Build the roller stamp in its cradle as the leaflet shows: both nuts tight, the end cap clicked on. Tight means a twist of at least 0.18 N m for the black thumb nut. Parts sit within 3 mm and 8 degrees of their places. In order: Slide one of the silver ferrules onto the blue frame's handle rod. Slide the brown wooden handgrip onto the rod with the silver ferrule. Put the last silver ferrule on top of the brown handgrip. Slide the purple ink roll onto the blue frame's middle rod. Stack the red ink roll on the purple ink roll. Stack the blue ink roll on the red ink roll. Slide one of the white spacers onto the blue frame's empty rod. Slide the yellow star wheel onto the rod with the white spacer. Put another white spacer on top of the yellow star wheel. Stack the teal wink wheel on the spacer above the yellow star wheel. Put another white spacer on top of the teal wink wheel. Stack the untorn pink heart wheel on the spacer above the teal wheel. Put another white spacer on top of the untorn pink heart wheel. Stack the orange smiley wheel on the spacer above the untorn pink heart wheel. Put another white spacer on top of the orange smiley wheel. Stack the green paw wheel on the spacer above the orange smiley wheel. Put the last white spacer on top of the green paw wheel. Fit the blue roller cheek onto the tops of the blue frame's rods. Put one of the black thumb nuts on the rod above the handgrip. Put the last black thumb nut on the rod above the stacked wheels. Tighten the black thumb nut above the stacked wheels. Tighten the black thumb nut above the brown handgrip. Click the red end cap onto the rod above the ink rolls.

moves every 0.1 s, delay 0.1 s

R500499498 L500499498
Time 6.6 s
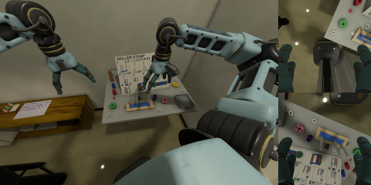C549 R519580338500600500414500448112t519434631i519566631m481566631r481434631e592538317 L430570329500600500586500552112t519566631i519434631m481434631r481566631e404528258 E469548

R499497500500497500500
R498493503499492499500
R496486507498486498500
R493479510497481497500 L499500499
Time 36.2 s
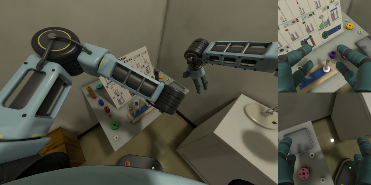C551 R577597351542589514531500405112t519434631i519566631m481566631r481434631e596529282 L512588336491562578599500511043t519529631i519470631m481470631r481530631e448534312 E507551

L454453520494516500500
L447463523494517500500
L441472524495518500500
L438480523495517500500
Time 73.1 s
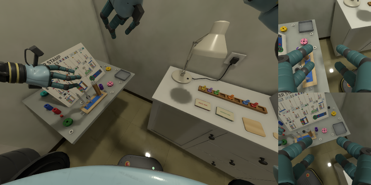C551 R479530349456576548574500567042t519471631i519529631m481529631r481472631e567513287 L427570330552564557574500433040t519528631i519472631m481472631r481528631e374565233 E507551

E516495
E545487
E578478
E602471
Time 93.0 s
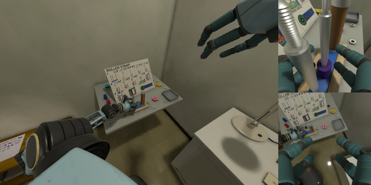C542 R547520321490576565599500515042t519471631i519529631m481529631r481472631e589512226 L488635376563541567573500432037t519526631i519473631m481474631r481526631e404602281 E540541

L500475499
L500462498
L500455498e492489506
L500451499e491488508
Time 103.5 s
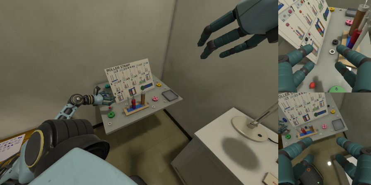C542 R548520321490576565599500515042t519471631i519529631m481529631r481472631e589512226 L445620377563547562570500429040t519528631i519472631m481472631r481528631e402599267 E540541

L456513543496480503500
L462512547496480503500
L468510549497481503500
L477507545498484503500
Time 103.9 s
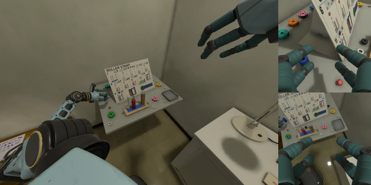C542 R548520321490575565599500515042t519471631i519529631m481529631r481472631e589512226 L429626392546553571584499446040t519528631i519472631m481472631r481528631e400598276 E540541

L486505537498488502500
L493503523
hold
L499499503500498501500
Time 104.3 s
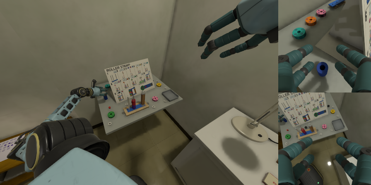C542 R548520321490575565599500515042t519471631i519529631m481529631r481472631e589512226 L423628406534556576591499459040t519528631i519472631m481472631r481528631e400596287 E540541

hold
hold
L500499499
L500501499
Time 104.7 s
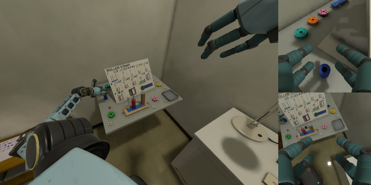C542 R548520321490575565599500515042t519471631i519529631m481529631r481472631e589512226 L423628407533556576592500461040t519528631i519472631m481472631r481528631e400596288 E540541

L500510498
L500521498
L500527498
L500526499
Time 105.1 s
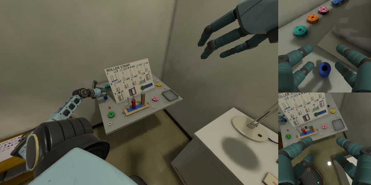C542 R548520321490576565599500515042t519471631i519529631m481529631r481472631e589512226 L423633407533556576592500461040t519528631i519472631m481472631r481528631e401596288 E540541

L501517499
hold
L500502498
Lt500495500i500505500m500505500r500495500
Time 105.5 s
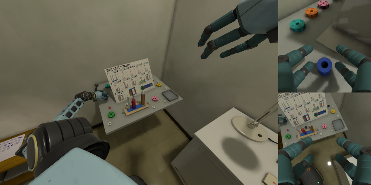C542 R548520321490576565599500515042t519471631i519529631m481529631r481472631e589512226 L423639407533556576592500461040t519528631i519472631m481472631r481528631e403598289 E540541

Lm500510500r500490500
Lt500495500i500505500m500504500r500495500
Lt500495500i500505500m500504500r500496500
Lt500495500i500505500m500503500r500497500
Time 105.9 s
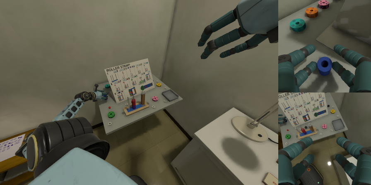C542 R548520321490576565599500515042t519471631i519529631m481529631r481472631e589512226 L423639407533556576592500461030t519523631i519476631m481478631r481522631e403598289 E540541

Lt500499500i500501500m500501500r500499500
Lt500493498i500511497m500512497r500488497
Lt500486494i500521491m500522491r500478491
L500497499t500483493i500525488m500527488r500473488
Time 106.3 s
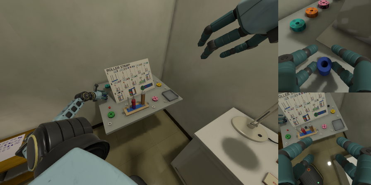C542 R548520321490576565599500515042t519471631i519529631m481529631r481472631e589512226 L423639407533556576592500461018t519517630i519483630m481480631r481519631e403598289 E540541

L501491499t500504502i500495503m500500501r500500501
L501483499i500486506
L500479499
L500479499
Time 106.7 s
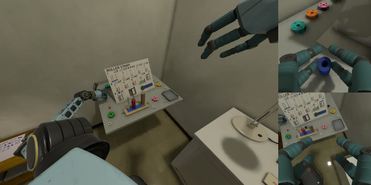C542 R548520321490576565599500515042t519471631i519529631m481529631r481472631e589512226 L423636407533556576592500461014t519516631i519486630m481480631r481520632e402598289 E540541

L500485499m500502500
hold
Lr500498499
Lm500503499r500497499
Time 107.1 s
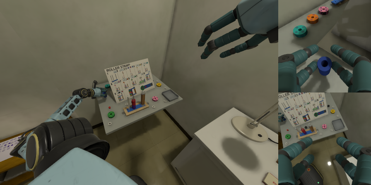C542 R548520321490576565599500515042t519471631i519529631m481529631r481472631e589512226 L423631407532556576592500461020t519518631i519482631m481480632r481520632e401596288 E540541

hold
Lr500497499
L500497497m500503499
L498488490501502500500m500504499r500496499
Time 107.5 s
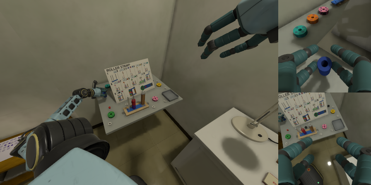C542 R548520321490576565599500515042t519471631i519529631m481529631r481472631e589512226 L423631407533556576592500461020t519518631i519481631m481480632r481520632e401596288 E540541

L498476482501505500500
L502462476500509500500r500496498
L510453473500513500500m500504498
L523450477500517500500r500496498
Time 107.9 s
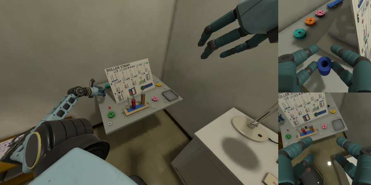C542 R548520321490576565599500515042t519471631i519529631m481529631r481472631e589512226 L423623401537556574589500455021t519518631i519481631m481480632r481520631e399595284 E540541

L536453481500520500500m500505498r500495499
L546458486500522500500
L552463487500523500500
L555467487500524500500
